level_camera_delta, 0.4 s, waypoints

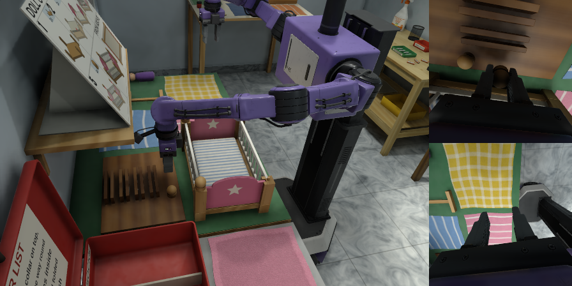R 13 542 1359, 0 100 0, 93 0 36, 43. L -111 724 764, -1 100 0, -20 0 98, 28. Base. Camera 793, 3 63 77, 100 -5 0

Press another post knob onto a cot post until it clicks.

R500500500 L516436511500500500472 B500500500
